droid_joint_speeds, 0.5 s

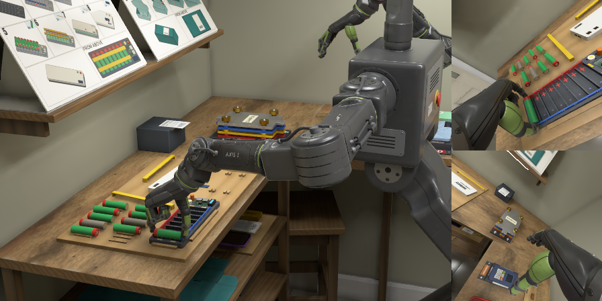R joints -40 76 92 136 98 -102 32, 266 -380 267, 0 0 -100, 100 0 0, 96, tips 15 -12 123, 21 106 124, 4 106 125, -13 107 122, -28 104 102. L joints 88 96 -102 119 58 -46 42, 407 436 41, 2 0 -100, -99 -10 -2, 41, tips 15 -8 124, 15 -83 125, 7 -45 62, -10 -43 56, -22 -42 51. Torso joints 346. Base. Camera -307 1585 721, 41 -84 -35, -90 -43 -3

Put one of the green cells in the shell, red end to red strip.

[0.00, 0.00, 0.00, 0.00, 0.00, 0.00, 0.00, 0.00, 0.000, 0.000, 0.000, 0.000, 0.000, 0.000, 0.000, 0.000, 0.000, 0.000, 0.000, 0.000, 0.000, 0.000, 0.000, 0.00, 0.00, 0.00, 0.00, 0.00, 0.00, 0.00, 0.49, -0.002, 0.033, 0.001, -0.001, -0.033, 0.002, 0.000, 0.000, 0.000, 0.000, 0.000, 0.000, 0.000, 0.000, 0.000, 0.000, 0.000, 0.000, 0.000]
